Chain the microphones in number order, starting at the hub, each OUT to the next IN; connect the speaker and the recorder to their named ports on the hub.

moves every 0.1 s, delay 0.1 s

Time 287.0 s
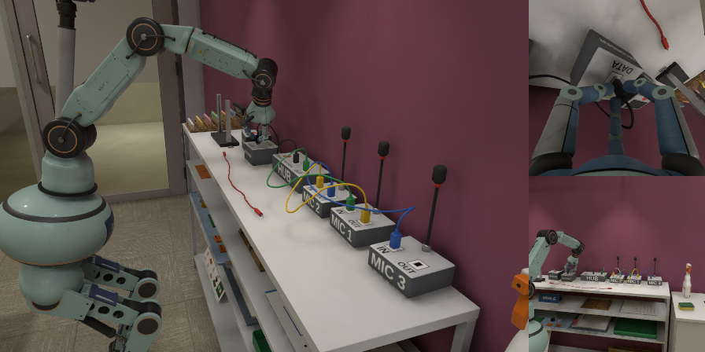C521 R497583574493590543462457582020t500484644i517510645m482508645e419503539

R499493504482503497500t500497501m499502501
R499493504482503497500t500498501
R499493504482504498500
R499494503484503498500t500498500
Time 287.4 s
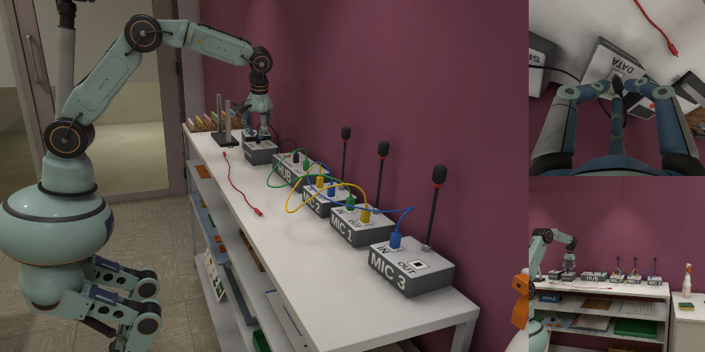C521 R497580575498598517465483592025t500480646i518511646m481510646e415501545

R499495502487502498500t500499500
R499497501492501499500
hold
hold
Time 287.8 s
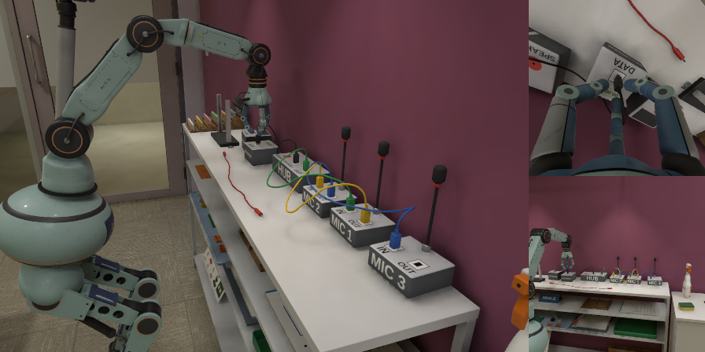C521 R496578575500600501468499595026t500478646i518511646m481510646e414501549

R500499502500500500500t500504500i497498500m504498500
R500497505
Rt500504500m504498500
Rt500504500i497498500m504498500
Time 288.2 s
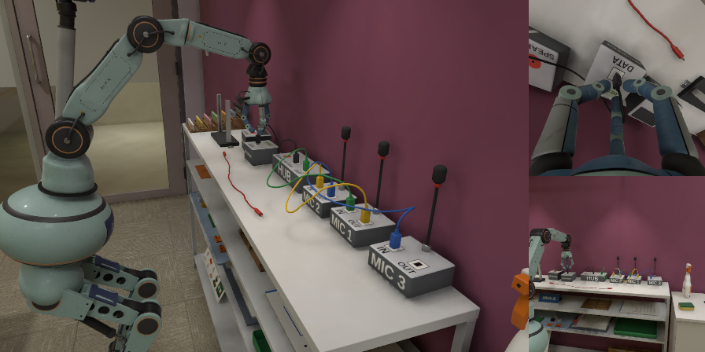C521 R496578576500600501468499595020t500482646i516509646m484509646e414501550

Rt500504500i497498500m504498500
Rt500504500i497498500m504498500
Rt500504500i497498500m505498500
Rt500504500i497498500m505498500
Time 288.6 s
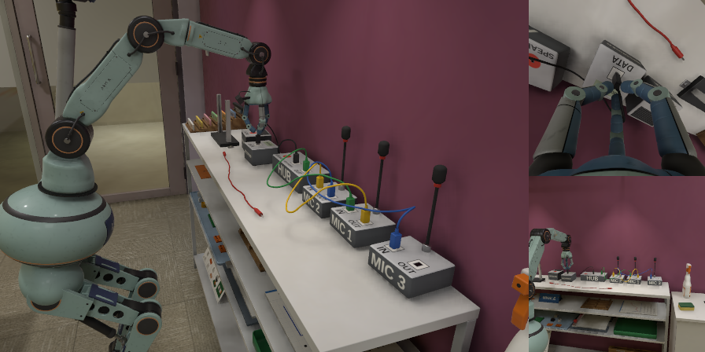C521 R496578576500600501468499595011t500486646i513507646m488506647e414501550

R500500498t500504500i497498500m505497500
R500501496t500504500i496498500m505497499
R500505497t500504500m505497499
R500510499t500505500i496498500m501500499
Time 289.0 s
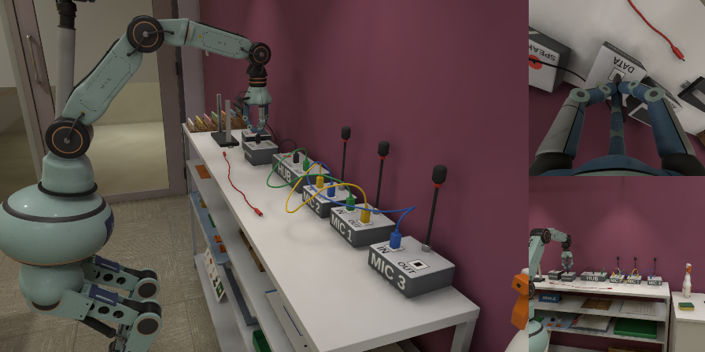C521 R496578575500600502468499595002t500491647i510505646m493504647e414501550

R500514500t500501500i499501500m501500500
R501518500t500506497i491496496m509495495
R501520500t500507496i489495495m511494495
R500519500t500509495i488495494m512494494
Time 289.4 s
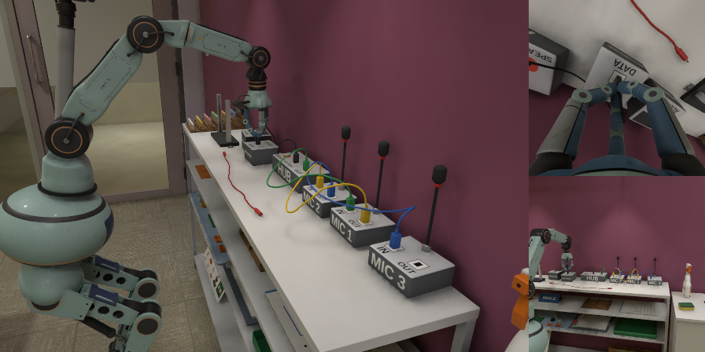C521 R497581575501600502468499595001t500492647i510504646m493503646e415501550

R499520499m513494494
Rt500510494i487495494m514494493
Rt500511494i486495494m515493493
Rt500512494i485494493m516493492
hold
Rt500514492i483493491m518492490
hold
Rt500515492i481492490m519490489
Rt500516491i481491489m520490488
Ri480491488m521489487
Rt500517490i479490487m522489486
R499518499t500518489i478490486m523489485
R499515499i477489485m524488484
R499510499t500519489
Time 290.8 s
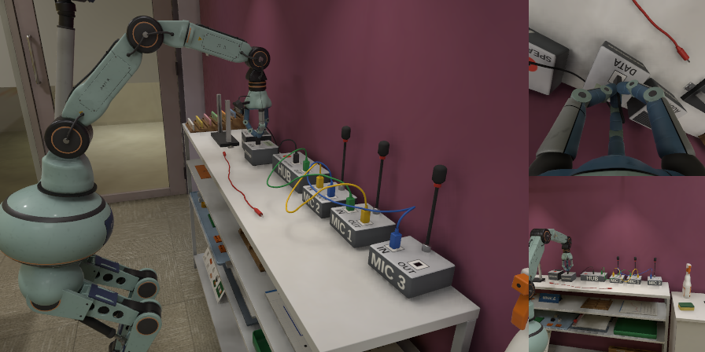C521 R497581575502600502468498595000t500493646i509503645m493502645e415501550

R499505499t500512492i483493490m517492489
R499501499t500497498i497501498m501501498
R499500500t500486500i509508501m489508501
Rt500484501i511509501m486510501
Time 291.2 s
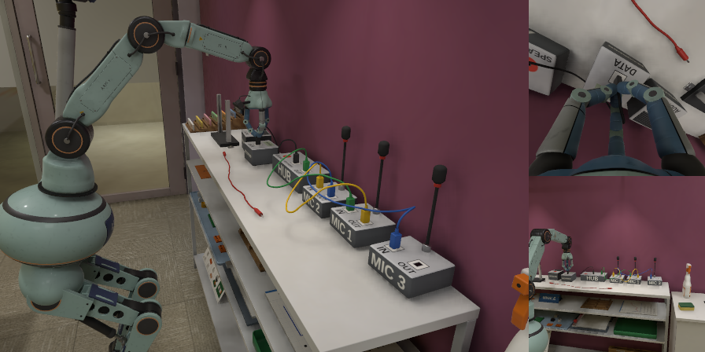C521 R497581575501600502468499595001t500492646i509503645m493502645e415502550

R500499500t500487502i512508502m486510502
R500497499t500499501i502502501m497502501
R501491492
R501484484i497498500m504498500
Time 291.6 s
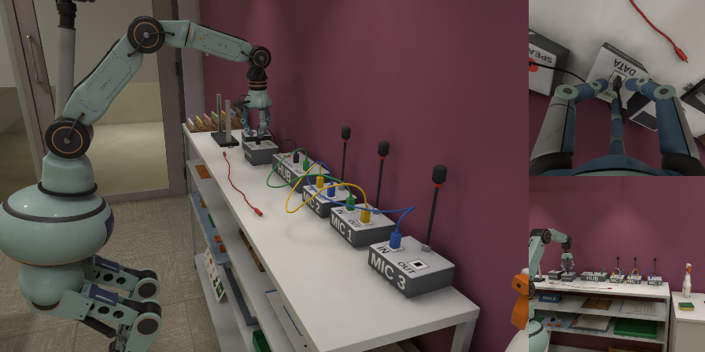C521 R496580575500600501468499595030t500477647i520512646m480512646e415501549

R502476475
R501471470500501500500i499499500
R491474473503507498500
R477480480507512497500
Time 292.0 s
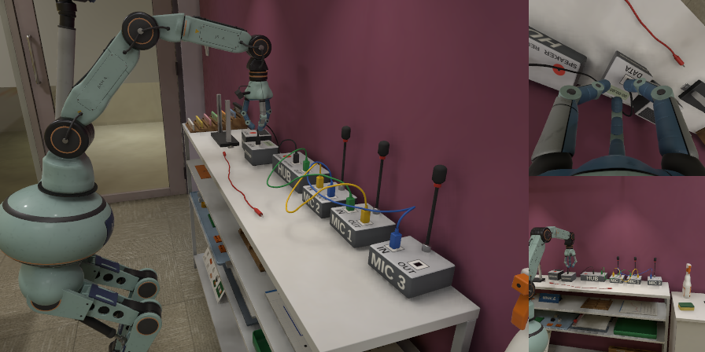C521 R497571565500600502468499595023t500481647i517510646m483510646e412499545

R466487489509514496500
R461493498509515497500
R461492506509515498500
R464487512510515498500
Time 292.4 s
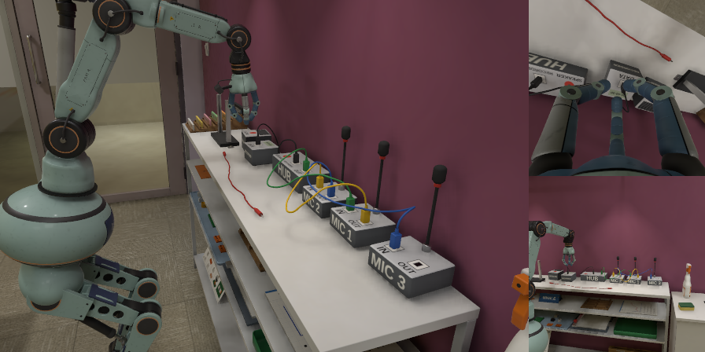C521 R484565560507599513487488598022t500481647i517510646m483510646e395487540

R468482516510515499500
R473479518510513500500
R485486513507508500500
R495495505
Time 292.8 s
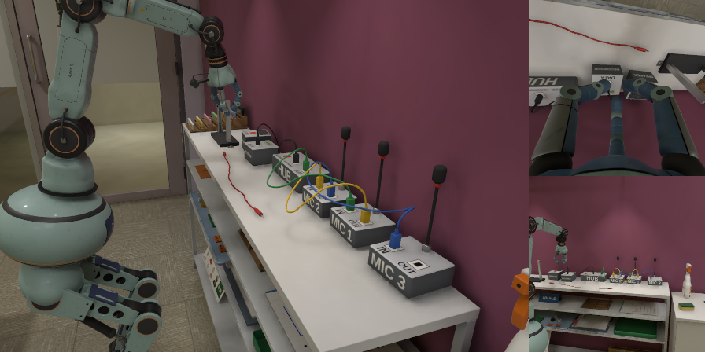C521 R470557567515596525509473596022t500481647i517510646m484510646e377481537

hold
hold
R486496507505506500500
R473492514509512500500
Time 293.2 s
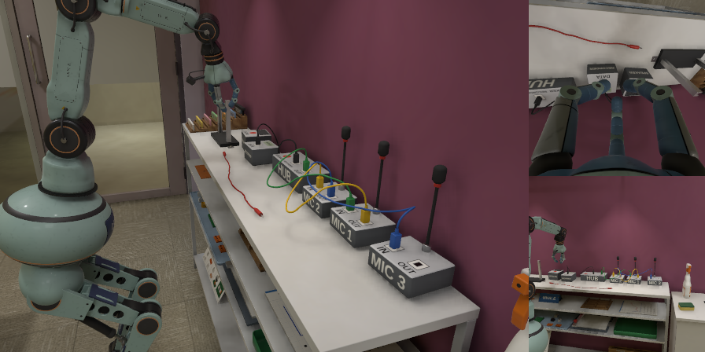C521 R469556569515595527511471595022t500481647i517510646m484510646e375481537

R472493512508510500500
R480498508506507500500
R490500504503504501500
R495500502
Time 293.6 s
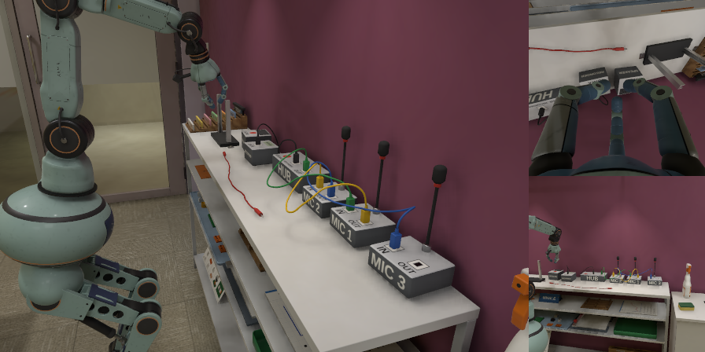C521 R459553574520591535524461589022t500481647i517510646m484510646e363479534

R498500500501500500500
hold
R500500500500500500500
hold
